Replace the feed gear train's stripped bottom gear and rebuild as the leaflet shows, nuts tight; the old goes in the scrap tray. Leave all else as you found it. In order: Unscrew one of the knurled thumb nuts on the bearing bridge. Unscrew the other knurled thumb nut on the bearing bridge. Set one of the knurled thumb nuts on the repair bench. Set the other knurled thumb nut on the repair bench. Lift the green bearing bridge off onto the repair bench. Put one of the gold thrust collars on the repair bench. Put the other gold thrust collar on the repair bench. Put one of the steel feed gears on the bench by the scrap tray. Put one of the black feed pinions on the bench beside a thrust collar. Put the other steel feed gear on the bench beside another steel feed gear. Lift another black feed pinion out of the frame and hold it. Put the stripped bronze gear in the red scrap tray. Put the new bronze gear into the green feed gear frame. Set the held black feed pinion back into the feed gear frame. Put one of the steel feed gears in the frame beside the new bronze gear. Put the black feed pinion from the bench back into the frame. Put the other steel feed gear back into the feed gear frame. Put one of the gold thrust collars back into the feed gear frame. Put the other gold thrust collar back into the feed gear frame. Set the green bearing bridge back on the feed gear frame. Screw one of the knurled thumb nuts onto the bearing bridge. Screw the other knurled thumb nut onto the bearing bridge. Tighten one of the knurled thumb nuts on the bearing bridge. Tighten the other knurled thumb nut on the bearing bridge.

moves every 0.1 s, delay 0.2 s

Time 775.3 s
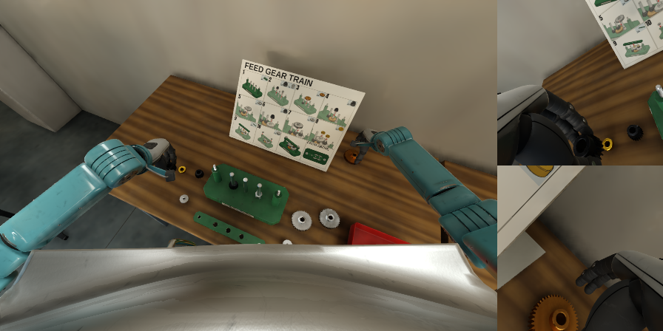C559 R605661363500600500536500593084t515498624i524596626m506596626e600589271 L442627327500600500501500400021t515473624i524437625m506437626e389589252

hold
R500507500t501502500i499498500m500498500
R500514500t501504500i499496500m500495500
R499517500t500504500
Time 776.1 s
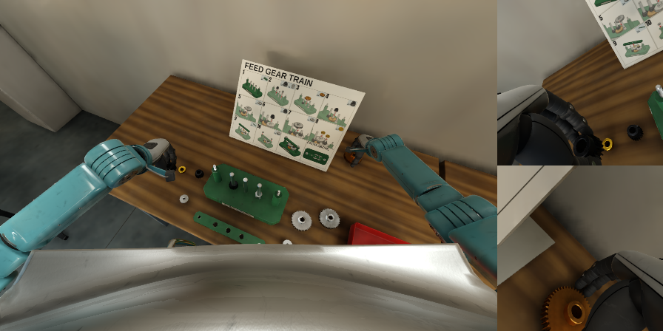C559 R605669362500600500536500593071t515504625i523590626m506589625e596590274 L442627327500600500501500400021t515473624i524437625m506437626e389589252

Rt500504500i500496500m500495500
Rt500504500i500496500m500495500
Rt500504500i500496500m500495500
Rt500499500i500496500m500500499
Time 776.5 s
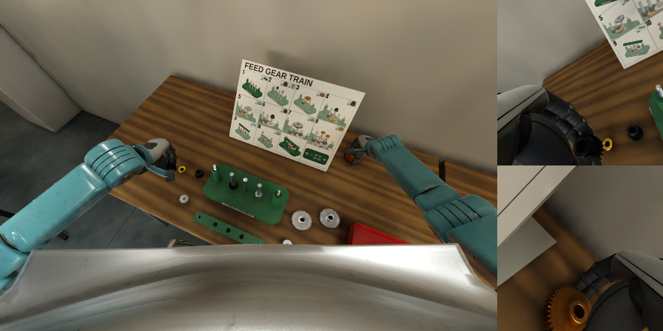C559 R605669362500600500536500593062t515508624i523584626m506584626e596590274 L442627327500600500501500400021t515473624i524437625m506437626e389589252

Ri500496500
Rt500504500i500499500m500497500
Rt500513499i500495499m500493499
Rt501521498i499491499m500489498
Rt501522498i499490499m500489498
Rt501523497i499488499m500488498
R500499500
R500493500m500488498
R500484500
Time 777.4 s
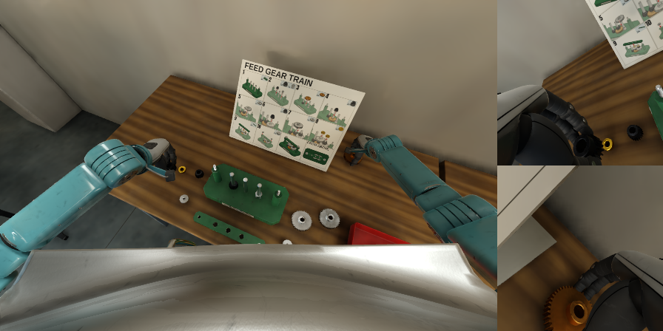C559 R604668362500600500536500593058t515509624i524582625m506582625e596590273 L442627327500600500501500400021t515473624i524437625m506437626e389589252

R501469501
R501456501
R500449500e524486491
R499447499e523484493
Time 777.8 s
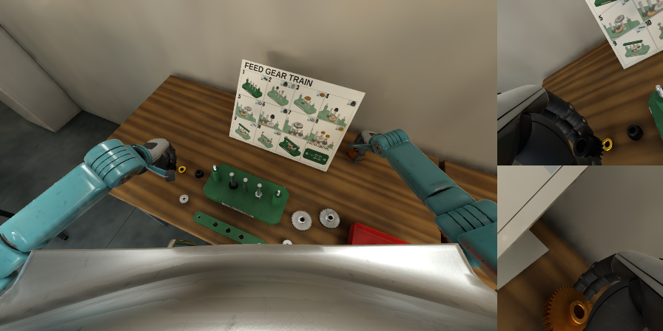C559 R605657362500600500536500593058t515509624i524582625m507582625e601588270 L442627327500600500501500400021t515473624i524437625m506437626e389588252

R498447496e522484492
R496450489500498501500e522484489
R491461475500496500500e525485479
R486473462500494500500
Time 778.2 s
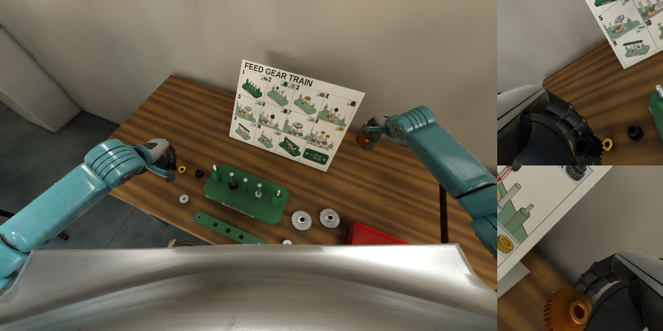C559 R604636360500600500535500594058t515509624i524582625m507582625e611582265 L442627327500600500501500400021t515473624i524437625m506437626e389589252

R476487453499492500500
R466494453499491501500
R453499464499492501500
R443499479500493500500
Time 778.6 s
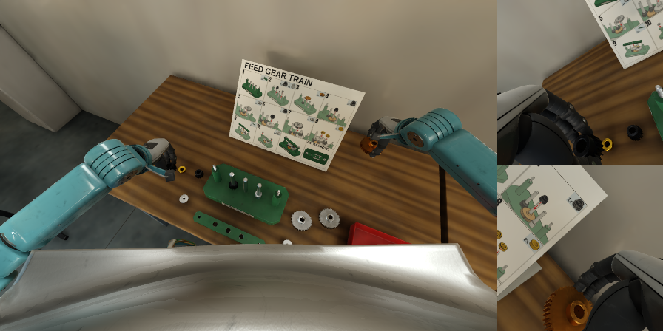C559 R592629340500600500524500597058t515509624i524582625m507582625e620577252 L442627327500600500501500400021t515473624i524437625m506437626e389589253

R437500490499494500500
R436499496499495500500
R435499498500495500500
R435499497500495501500
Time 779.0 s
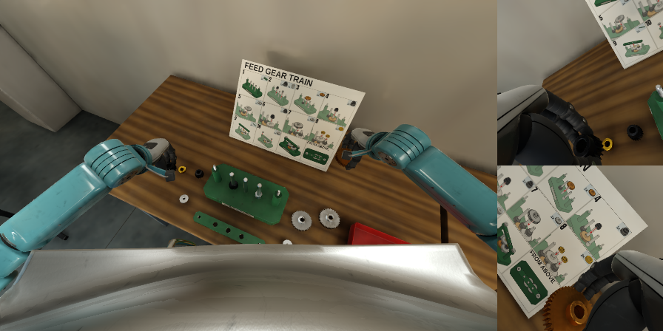C559 R569629336501600500516500599058t515509624i524582625m507582625e611586255 L442627327500600500502500400021t515473624i524437625m506437626e389588252

R436499497500495501500
R436499498500495500500
R436499498500495500500e456514522
R436499498500495501500e455510521
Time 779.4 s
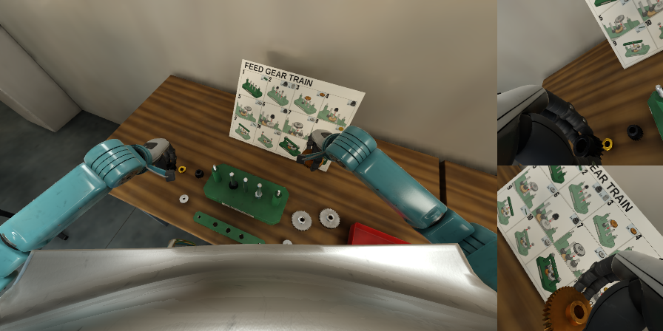C559 R541629336500600500509500600058t515509624i524582625m507582625e593596264 L442627327500600500502500400021t515473624i524437625m506437626e389589253

R436499497500495501500e453508518
R437499497500495500500e452506516
R442499497500495500500e455502514
R449499498500496500500e461499511
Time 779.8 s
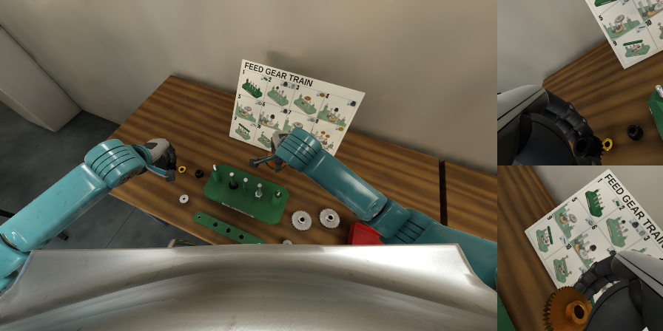C559 R514629335500600500502500600058t515509624i524582625m507582625e573600272 L442627327500600500502500400021t515473624i524437625m506437626e389589252

R464498498500497501500
R478498499
R490499499
hold
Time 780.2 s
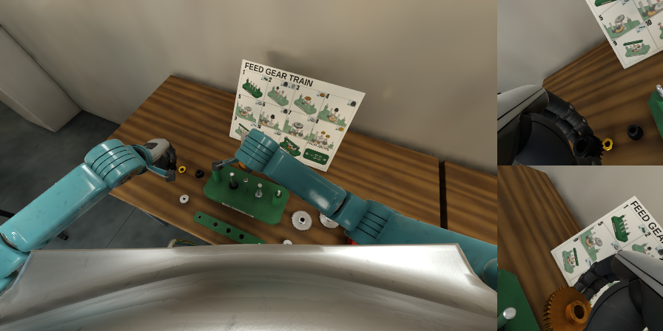C559 R497629334500600500498500600058t515509624i524582625m507582625e561600275 L442627327500600500501500400021t515473624i524437625m506437626e389589252

hold
hold
B500501499
B498506491
B496516477
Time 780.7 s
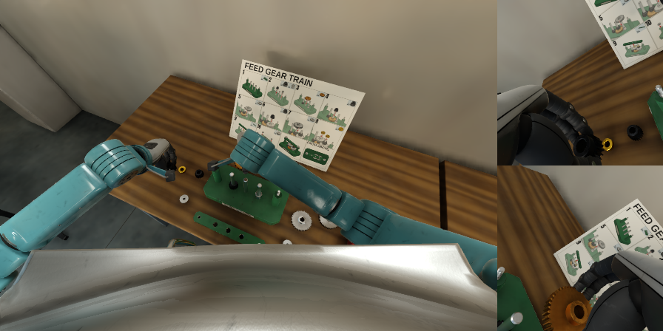C559 R497629334500600500498500600058t515509624i524582625m507582625e560600275 L442627327500600500501500400021t515473624i524437625m506437626e389589252

B494527462
B492537449
B491544439
R499498500500500499500 B491547433
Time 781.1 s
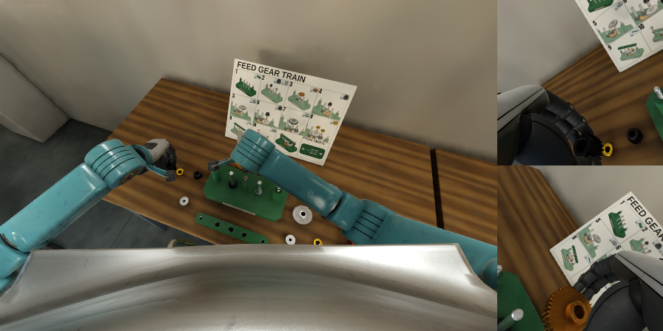C559 R497629334499600500498500600058t515509624i524582625m507582625e562600277 L442627327500600500502500400021t515473624i524437625m506437626e391589251

B491548431
R500499501 B491546434
B492541441
B493534452
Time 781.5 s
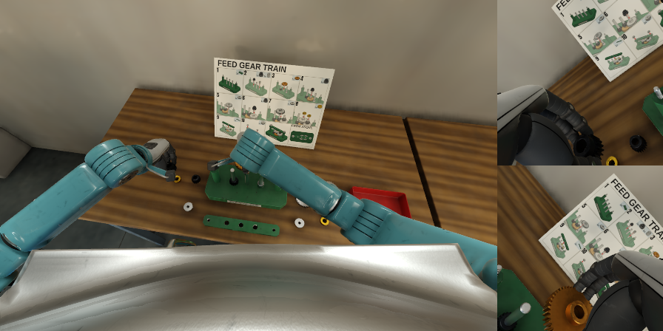C559 R497629334500600500498500600058t515509624i524582625m507582625e560600276 L442627327500600500502500400021t515473624i524437625m506437626e389589253

B495524465
B497513480
Rt502522497i499489499m499487497
hold
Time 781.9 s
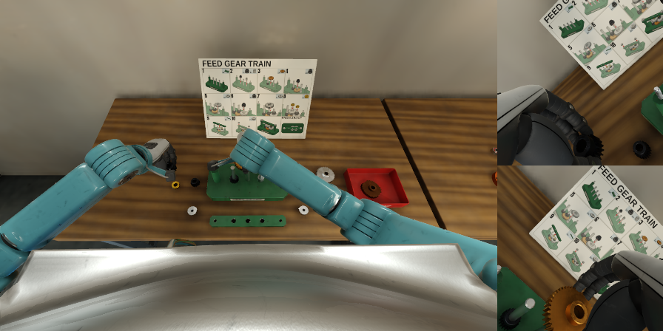C559 R497629334500600500498500600058t515509624i524582625m507582625e561600276 L443627327500600500501500400021t515473624i524437625m506437626e390589252

hold
hold
hold
hold
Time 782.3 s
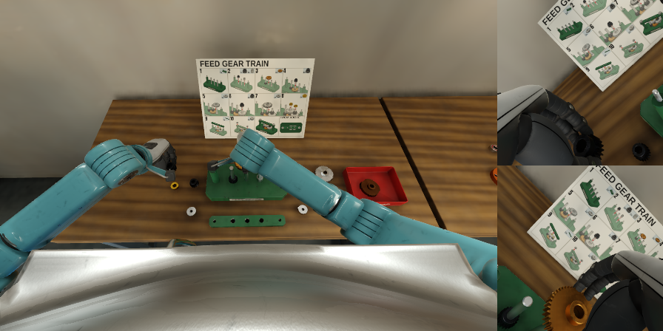C559 R497629334500600500498500600058t516509624i524582625m506582625e560600275 L442627327500600500501500400021t515473624i524437625m506437626e389589252

hold
R501505500
R501511501
R502516501
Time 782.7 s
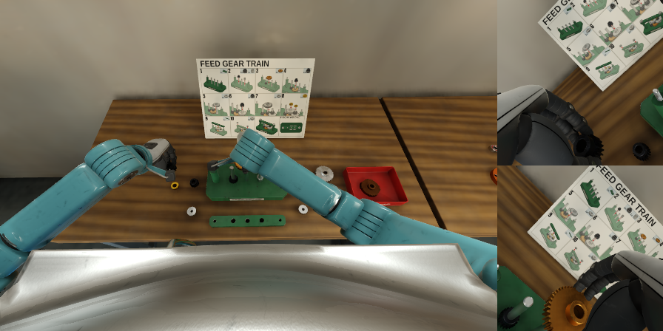C559 R497630334500600500498500600058t516509624i524582625m506582625e560600275 L442627327500600500501500400021t515473624i524437625m506437626e389589252

R502518501
R502516501
R501512500
R500510500
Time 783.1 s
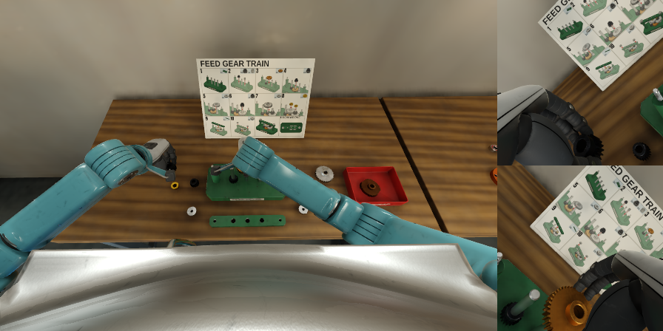C559 R498638335500600500498500600058t516509624i524582625m506582625e561601273 L442627327500600500501500400021t515473624i524437625m506437626e389589252

R500511500
R500516500t500523497m500488497
R500522500
R500527500
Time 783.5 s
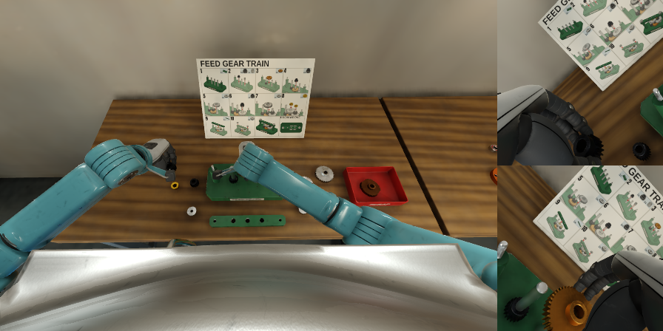C559 R498644335500600500498500600058t516509624i524582625m506582625e561602272 L442627327500600500501500400021t515473624i524437625m506437626e389589252

R501529500
R501528500e499501498
R500525500
R500519500
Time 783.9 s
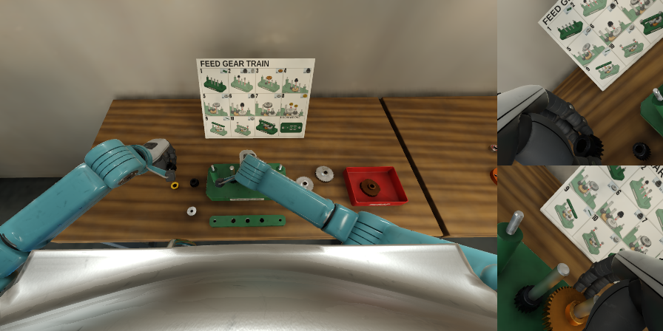C559 R498657335500600500498500600058t516509624i524582625m506582625e560603270 L442627327500600500501500400021t515473624i524437625m506437626e389589252

R501512500
R501505500
hold
hold
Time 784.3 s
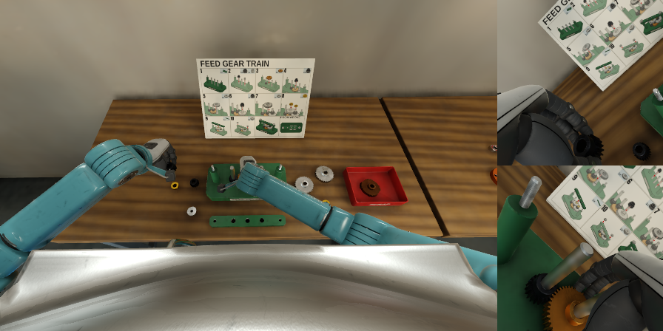C559 R498661335500600500498500600058t516509624i524582625m506582625e559603269 L442627327500600500501500400021t515473624i524437625m506437626e389589253

R500501500t499512499i499495500m500494499
Rt500501500i500500501m500499500
Rt500499500i500501500m500501500
Rt500499500i500502500m500502500
R500495499t500499500i500502500m500502500
R500486499t500498500i500503500m500503500
R500472500t500493500i500509500m500509500
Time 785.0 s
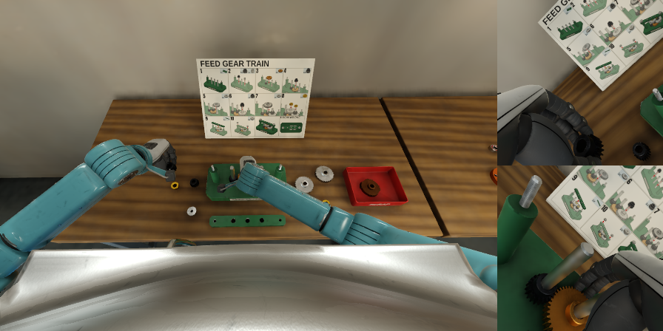C559 R498661335500600500498500600063t516506624i524584626m506584625e559603269 L442627327500600500501500400021t515473624i524437625m506437626e389589252

R500461501t500491500i500511500m500511500 L501500500
R500454501e505495510 L506500501
R501454500t499497500 L514500502
R506459499 L526501504
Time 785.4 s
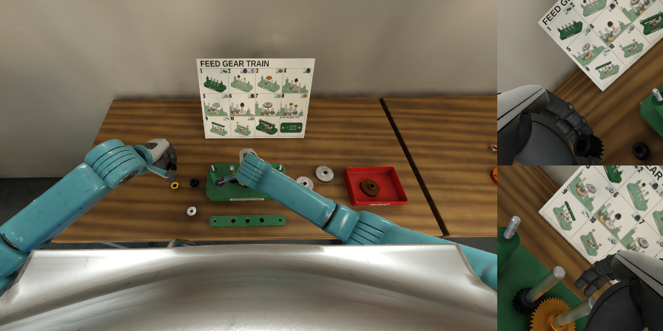C559 R498645335500600500498500600082t516498624i524595626m506594625e561602271 L443627327500600500501500400021t515473624i524437625m506437626e390589253

R515466499 L538502505
R532479499 L550502507
R547491498 L557502508
R558498497e551496487 L560502509
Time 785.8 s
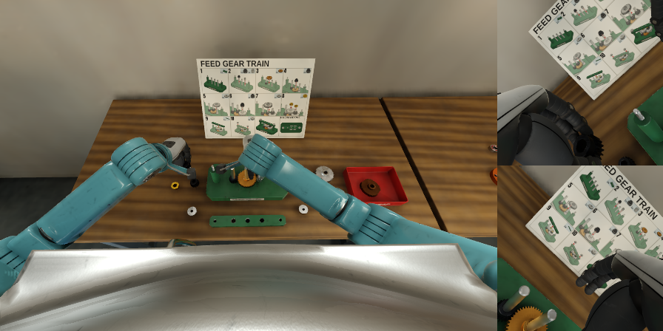C559 R505631334500600500498500600083t515498624i524596626m506595625e567601273 L459628329500600500502500400021t515473624i524437625m506437626e403596260

R562500496500501500500e555492484 L559502509
R564500496 L558502508
R562502496 L555503507500501500500e545501519
R555509497 L545508506
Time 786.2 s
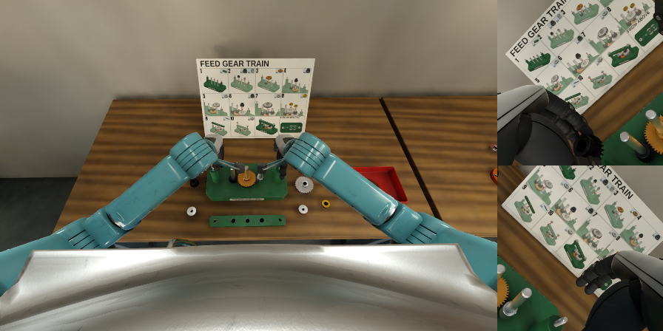C559 R531631333500600500499500600083t515498624i524596626m506595625e589598265 L483629333500600500502500400021t515473624i524437625m506437626e425601269

R545519497 L532513505
R529535498500501500500 L517515503
R515549499 L507514501
R505554500 L501509500
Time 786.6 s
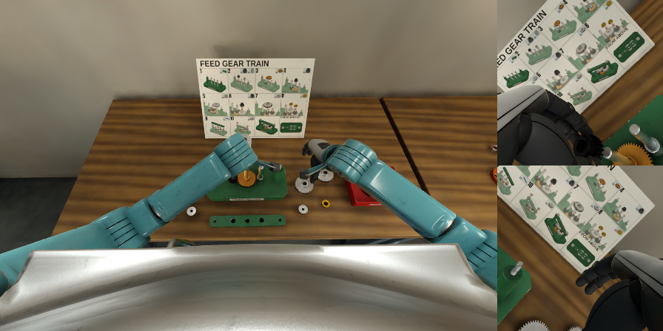C559 R549639331500600500499500600083t515498624i524596626m506595625e603593256 L498633335499600500501500400021t515473624i524437625m506437626e437601272

R501550500
R499537499e490507497
R500523499
R500510500
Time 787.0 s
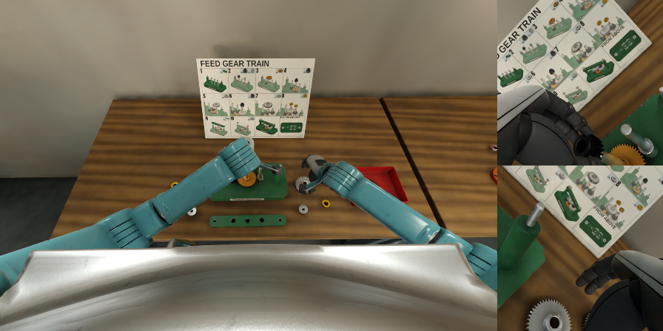C559 R551659331500600500499500600083t515498624i524596626m506595625e599596253 L499636335500600500501500400021t515473624i524437625m506437626e437601272

hold
hold
hold
R500507500t500505500i500496500m500494500 L500504500t501482495i498513495
R500513500 L500508500t501481494m500505498
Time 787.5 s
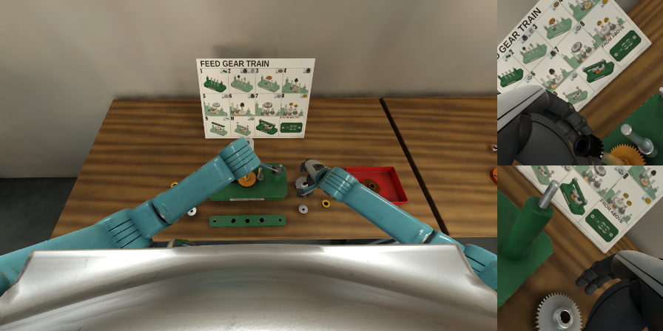C559 R551662331500600500499500600083t515498624i524596626m506595625e598597253 L498636335500600500501500400021t515473624i524437625m506437626e437601272

R499516500t500505500 L500510500
R499515500t500505500i500496500m500495500 L500510500
R500510500t500505500m500495500 L500511499
Rt500505500i500496500m500495500 L500514499
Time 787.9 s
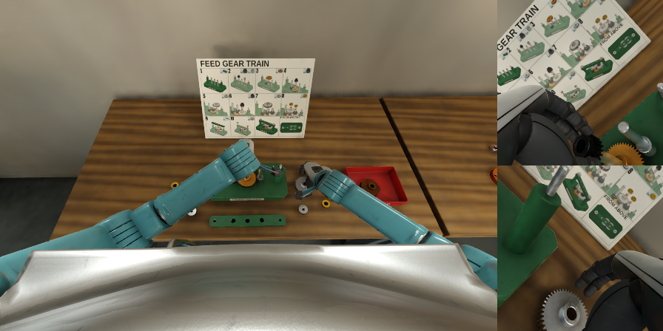C559 R551667331500600500499500600073t515503624i524592626m506590625e596598252 L498639335500600500501500400021t514473624i524437625m506437626e437602271

Rt500504500i500496500m500495500 L500520500
Rt500504500i500496500m500495500 L500525500t504482495
Rt500499500i500496500m501500500 L500526500
Rt500499500i500496500 L500524500
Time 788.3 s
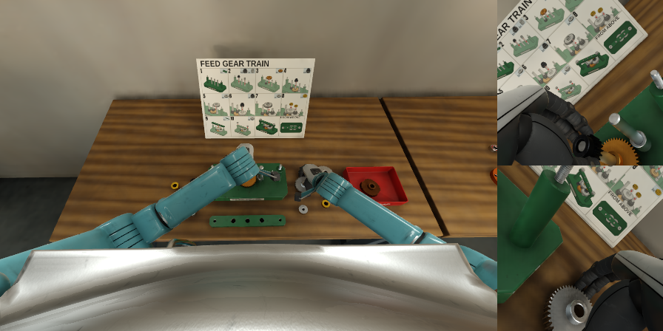C559 R551669331500600500499500600063t515508624i524587626m506584625e596599252 L498646335500600500501500400021t514473624i524437625m506437626e437603269

Ri500496500m500501500 L500518500
Rt500504500i500499500m500498500 L500512500e499500501
Rt501512500i500496500m500494500
Rt501520498i499492499m500490498 L500501500
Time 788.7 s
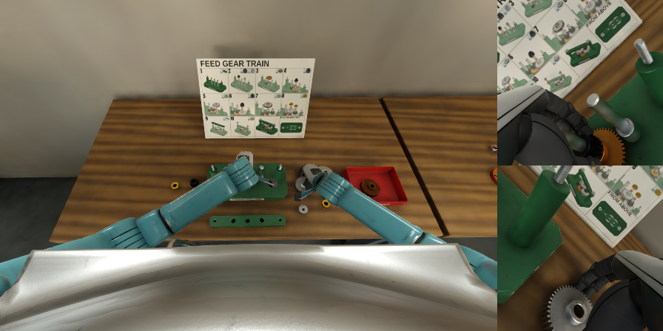C559 R551669331500600500499500600062t515507624i524584626m506585625e596599252 L498655335500600500501500400021t515473624i524437625m506437626e438603268

Rt501522498i499490499m500490498
Rt501522497i499488499m499488498
Lt502486497i498510497m500504499
Lt501495499i499503499m500501500
R500499500 Lt500501500i500499500m500499500
R500494500 Lt500501500i500499500m500499500
R500486500 Lt500502500i500498500m500498500
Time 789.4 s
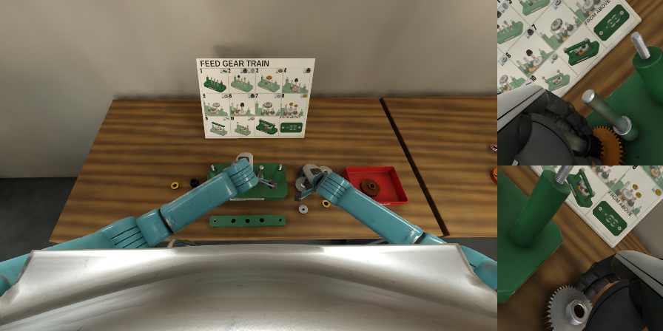C559 R551669331500600500499500600058t515510624i524583625m506583625e596599252 L498656335500600500501500400023t515474624i524436625m506437626e438603268

R500473501 L500495500t500502500i500498500m500497500
R500461500 L500487499t500505500i500494500m500492500
R499451500e516488506 L500475500t500510500i500489500m500487499
R499446501e515487509 L500466500t500511500i500487500m500487499
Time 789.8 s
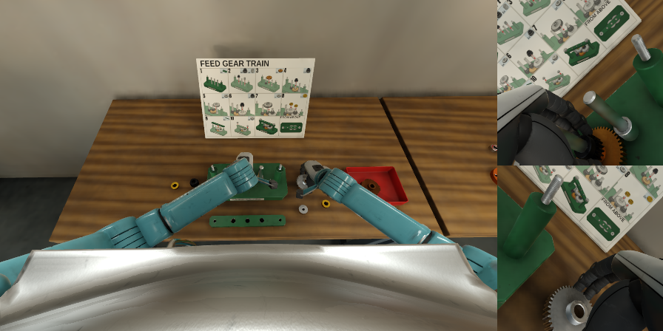C559 R551656331500600500499500600058t515510624i524583625m506583625e599596252 L498652334500600500501500400032t515478624i524431625m506431626e437603268

R496446501e510489511 L500460500t500507500
R491450501e503493514 L498459500
R479460502e490502518 L489466500
R465472503e476510522 L479476500
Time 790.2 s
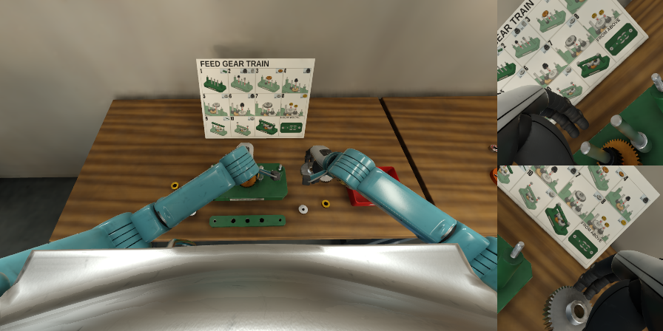C559 R548635332500600501499499600058t515510624i524583625m506583625e603592257 L498636335500600500501500400052t515487624i524420625m506420625e436602271

R452486504e463515524 L464487500
R444494505e454515523 L452495499
R442498504e450513521 L445499498
R445500504e453509518 L443500498
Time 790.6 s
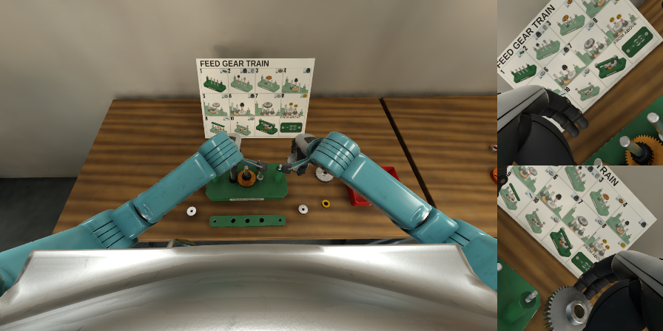C559 R531629333500600500500500600058t515510624i524583625m506583625e589597266 L484631334500600500501500400052t515487624i524420625m506420625e425601270

R456505503 L443501499
R468511502 L444502499
R482514501 L453511499
R493513500t500522497m501489498 L465522499
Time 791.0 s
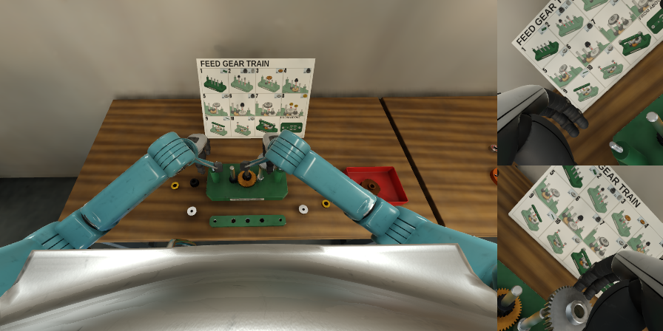C559 R512632335500600500500500600058t515510624i524583625m506583625e573600272 L460631334500600500501500400052t515487624i524420625m506420625e405597262

R499507500 L480536499
R501502500 L491547500e500503489
L497549499
L499543499
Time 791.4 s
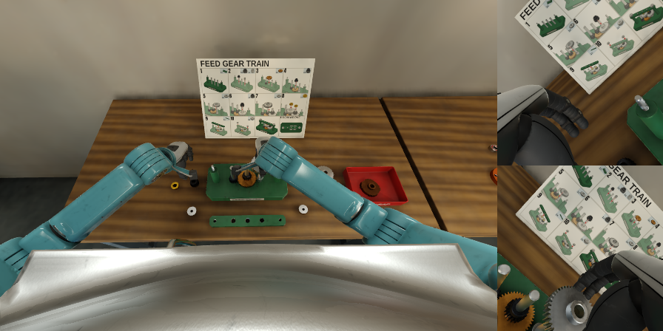C559 R510636335500600500499500600058t514510624i524583625m507583625e571601271 L449648334500600499501499400052t515487624i524420625m506420625e400596256

L501530499
L501519499
L500509500
L500503500
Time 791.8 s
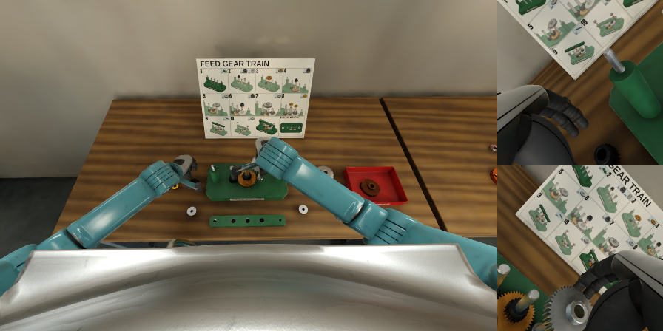C559 R510636335500600500499500600058t514510624i524583625m507583625e571601271 L450659334500600500501500400052t515487624i524420625m506420625e403598254

hold
hold
R500502500500501500500 L500504500t501494500i499505500m500505500
R499506499500502500500t501521498i499490499 L500509501
R499509499 L501515501t500494500i500505500
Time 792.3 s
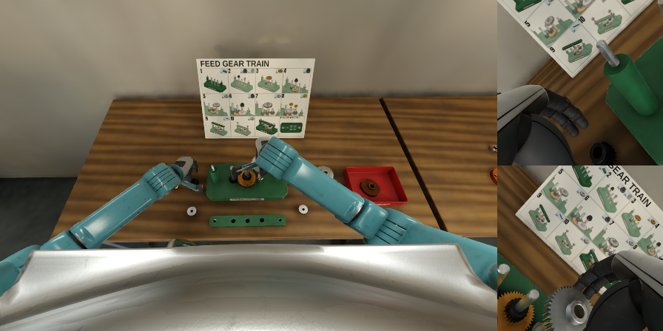C559 R510637335500600500500500600058t514510624i524583625m507583625e571601271 L450661334500600500501500400047t515485624i524422625m506422625e404598254

R500509500 L501518501t500495500i500505500m500504500
R500511500t502520498m499490498 L501516500t500496500i500505500m500504500
R500513500 L500512500t500496500i500505500m500504500
R500518500 L500507500t500496500i500505500m500504500
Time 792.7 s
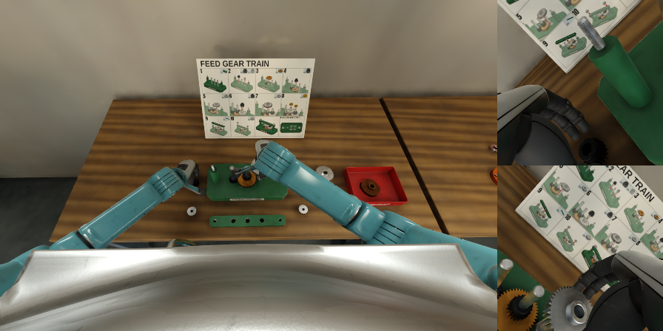C559 R510641335500600500501500600058t515510625i524582625m507583625e570602269 L450668334500600500501500400036t515479624i524428625m506427625e406600254

R500524499 L500502500t500496500i500505500m500504500
R500526499 Lt500495500i500505500m500504500
R500524500e499501498 Lt500495500i500505500m500504500
R500518500e499501500 Lt500495500i500505500m500504500
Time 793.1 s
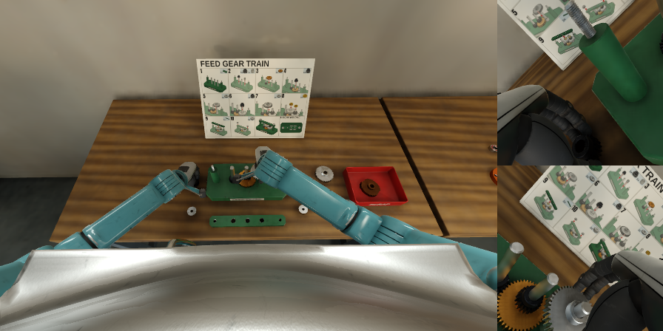C559 R510650335500600500501500600058t515510625i524582625m506583625e570603267 L450669334500600500501500400028t515476625i524434625m506431625e407600254

R500511500e499501500 Lt500494500i500501500m500504501
R500505499 Lt500499499m500504500
R500501500 Lt501492498i499504499m500502499
Lt501485496i499508498m500505497
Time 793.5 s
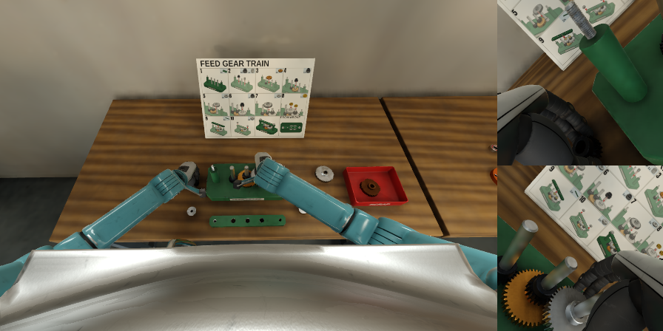C559 R510656335500600500501500600058t515510625i524582625m506583625e569603267 L450669334500600500501500400024t515474625i524436626m506435626e407600254

Lt502479494i499510497m500507496
hold
Li498510497m500508497
R500501500t501515499i499493500m500493499
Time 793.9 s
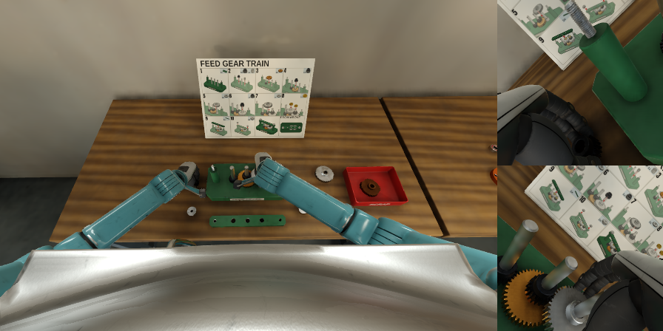C559 R510656335500600500501500600058t515509625i524582625m506583625e570603267 L450669334500600500501500400021t515472624i524437625m506435625e407600254

Rt500505500i500498500m500497500
R500500500t500499500i500501500m500501500 L500499500
Rt500499500i500501500m500501500 L500494501
Rt500499500i500502500m500502500 L500485501
R500495500t500498500i500502500m500502500 L500471501
R500487500t500495500i500506500m500506500 L500458500e484490504
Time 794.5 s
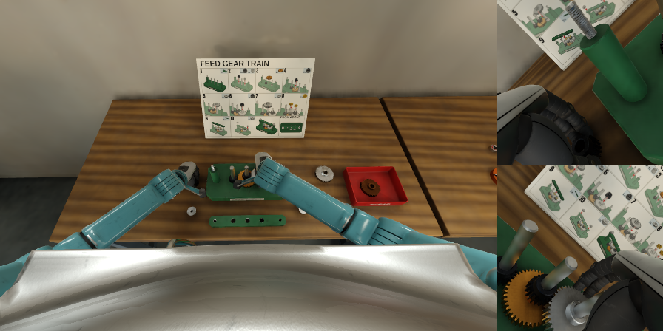C559 R510656335500600500501500600062t515507625i524584625m506584625e570603267 L450667334500600500501500400021t515472624i524437625m506435625e406600254

R500475500t500490500i500511500m500511500 L500449500
R500465500t500492500 L501445500
R500459500 L506446500
R503459501 L514451500
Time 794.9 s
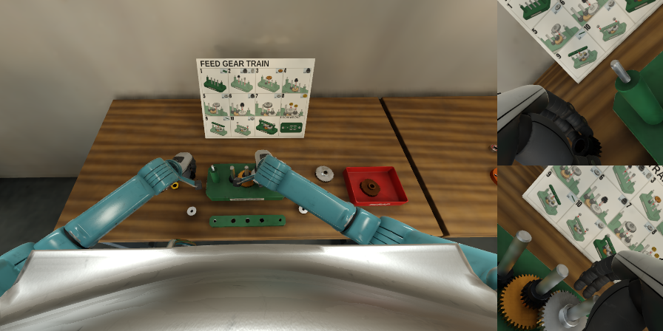C559 R510648335500600500501500600078t515500625i524593626m506593626e571602268 L450649334500600500501500400021t515472624i524437625m506435625e400596256

R512466502e509494510 L529465500
R523476503e519493506 L544479501
R538488506 L556490501
R550496507 L561496501
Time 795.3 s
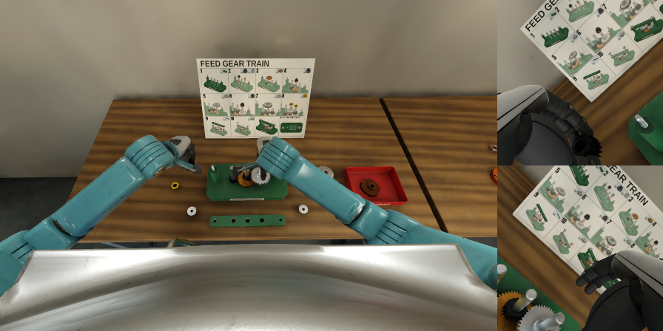C559 R513632335500600500501500600084t515497625i524596626m506596625e575600271 L459631334500600500501500400021t515472624i524437625m506435625e407597263

R556500507 L563499501e550507520
R558500508500499500500 L562500501e550503519
R559500508 L561500501e551500516
R559500508 L559501500e550498512
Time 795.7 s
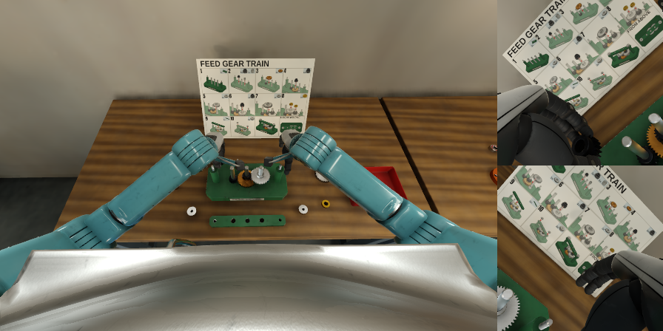C559 R537631338500600500501500600084t515497625i524596626m506596625e592596267 L487630335500600500501500400021t515472624i524437625m506435625e428600271

R558501507 L549505500
R556504507500499500500 L536510500
R546513506 L520513500
R534524505 L509514500e502498502
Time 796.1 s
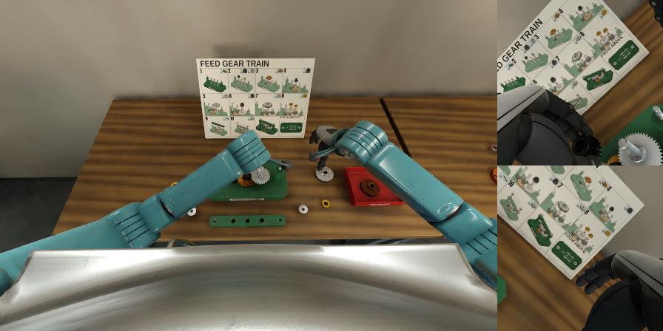C559 R559631341500600500500500600084t515497625i524596626m506596625e609587260 L507631335499600500501500400021t515472624i524437625m506435625e446599275

R520539503 L502510500e496498503
R509550501
R502551500
R500545499
